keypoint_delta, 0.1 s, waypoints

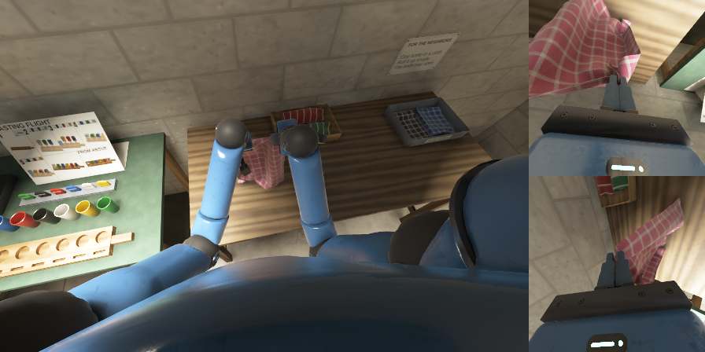R 52 534 446, -14 72 68, 15 69 -70, 6. L -93 589 428, -6 89 44, -98 2 -19, 5. Base. Camera 932, 0 88 48, 100 0 0

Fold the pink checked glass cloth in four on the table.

R503499500500502498499496504 L511519502498498503489499502 B500500500
